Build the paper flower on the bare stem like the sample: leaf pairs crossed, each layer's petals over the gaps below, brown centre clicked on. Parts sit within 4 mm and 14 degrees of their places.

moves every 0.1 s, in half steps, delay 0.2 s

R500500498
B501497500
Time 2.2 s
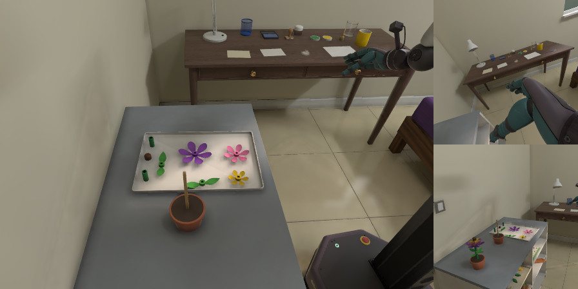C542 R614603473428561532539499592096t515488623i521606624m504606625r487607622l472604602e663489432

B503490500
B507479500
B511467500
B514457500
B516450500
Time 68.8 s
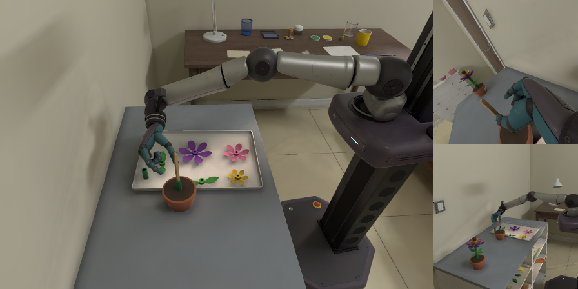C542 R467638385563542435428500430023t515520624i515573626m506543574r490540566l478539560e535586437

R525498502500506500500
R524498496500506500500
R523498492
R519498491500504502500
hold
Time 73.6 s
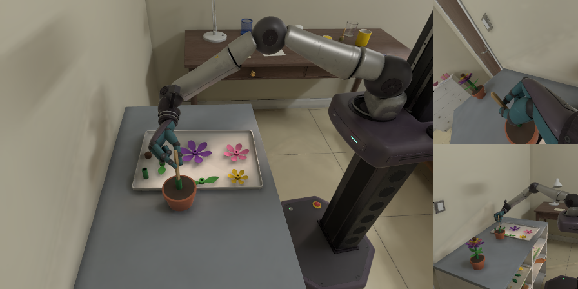C542 R474635385556542429421500438000t514537624i516554626m506545563r490542556l478542551e539567444

R508492497500526500500
R509494496500530502500
R511496494500532502500
R513496494500536500500
R513496494500540500500
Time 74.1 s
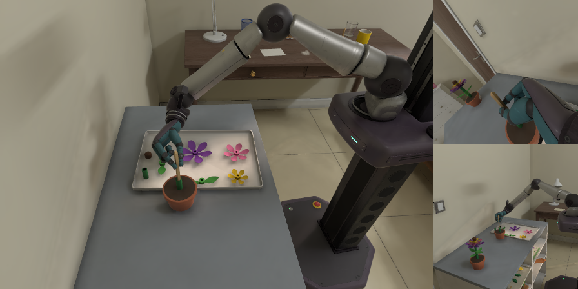C542 R474635384544542421413500451000t514537624i516554626m506545563r490543556l478542551e542559447

R515496493500542500500e529464536
R517496491500546500500
R517496491500548500500
R518496489500548500500
R518496489500546500500
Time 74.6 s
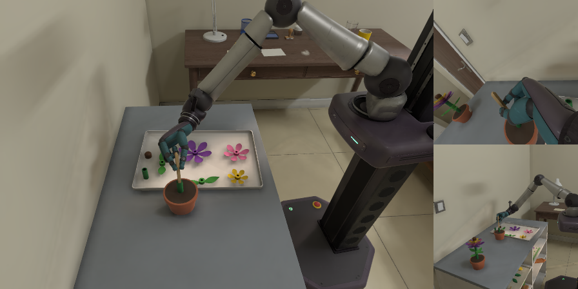C542 R475635382522542412403500476000t514536624i516554626m506545563r490543556l478542551e547551453

R518498489500544498500
R518498489500542498500
R516496489500540498500
R516496489502540500500
R514496489502542500500
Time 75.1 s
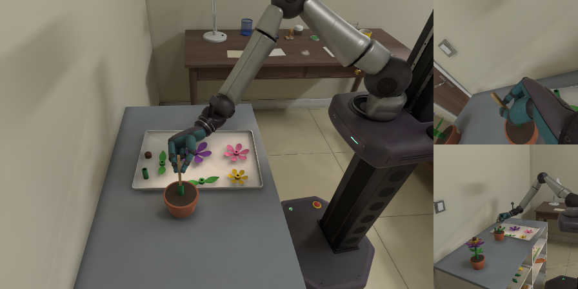C542 R477635379494542409400500506000t514536624i516554626m506545563r490543556l478542551e552547458

R514498489502546500500
R514498487500548500500t506515495i503483493
R514498487500550500500
R514496487500552500500
R516496485500554500500
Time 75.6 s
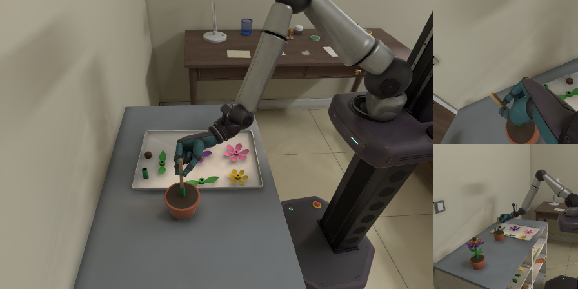C542 R479635377470542414406500533000t514536624i516554626m506545563r490543556l478542551e551541446

R516496485500554500500
R515496483500554500500
R515496483500554500500
R515496481500554500500
R515496481500552500500
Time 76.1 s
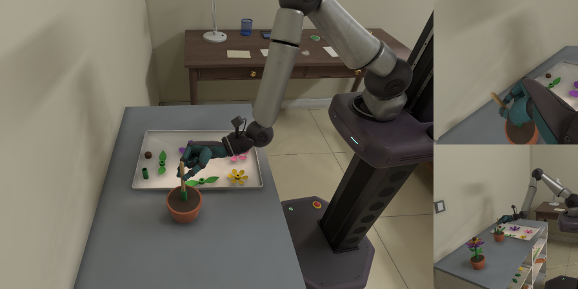C542 R480635374443542429422500563000t514536624i516554626m506545563r490543556l478542551e550538429

R513496481500550502500
R513496483500548502500
R511496484500546500500
R512496486500542500500
R510496486500538500500
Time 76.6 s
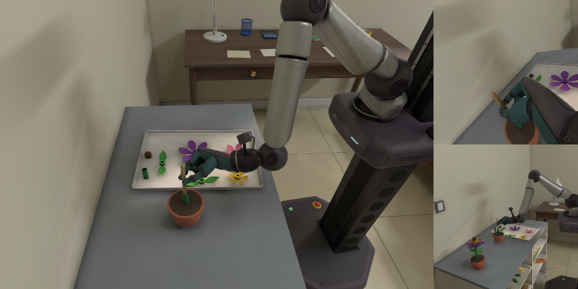C542 R481635371423542452447500585000t515536624i516554626m506545563r490543556l478542551e549540415

R510496488500534500500
R508496488500530500500
R508496490500528500500
R506496491500524500500
R505496493500522500500
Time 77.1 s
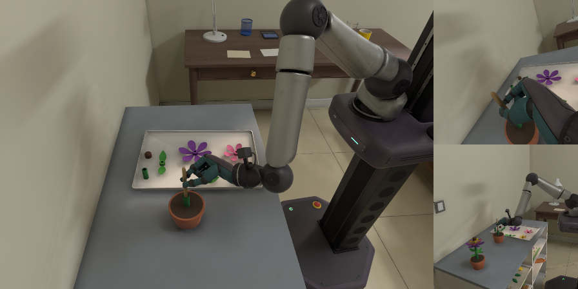C542 R482635369413542473470500596000t515536624i516554626m506545563r490543556l478542551e548545406

R505496493500518500500
R506496497498516500500
R506494497498512502500
R504496499
R504502499
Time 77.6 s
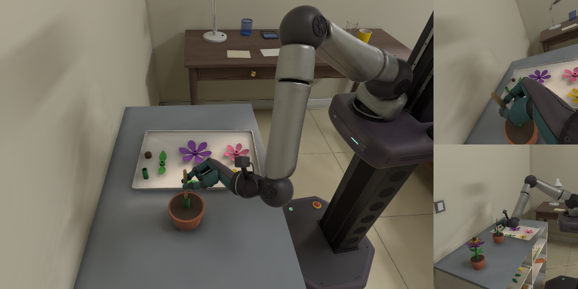C542 R483635367411543486484500599000t515536624i516554626m506545563r490543556l478542551e547548402

R502506502500502500500
R503508504
R503506504
R503504504
R502502502
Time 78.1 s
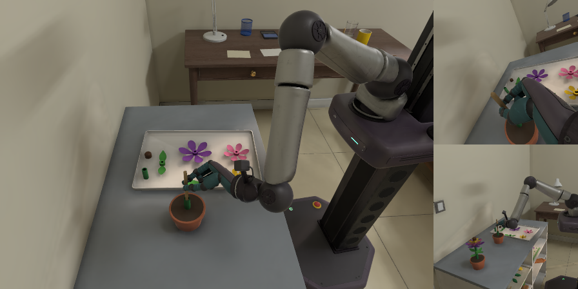C542 R483636367410542489488500599000t514536624i516554626m506545563r490543556l478542551e547550400

R502502502t507515495
hold
hold
hold
R500500502t503508497i501492497
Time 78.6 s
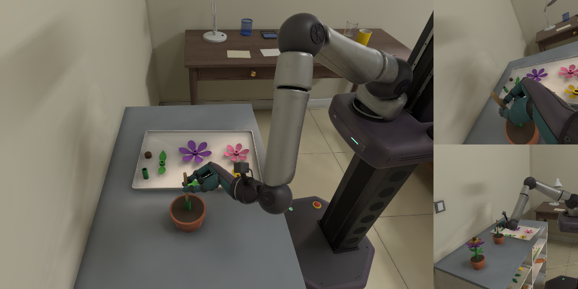C542 R483638367410542489488500599000t515536624i516554626m506545563r490543556l478542551e547551400

Rt499500500i499500500
Rt500498500i500502500
Rt500495500i500503500
Rt501489500i499512499m500500502r500499502l500499501
Rt500484500i499520497m500499505r500497503l501498505
R502500502t500489500i499520496m500499504r500498506l500499503
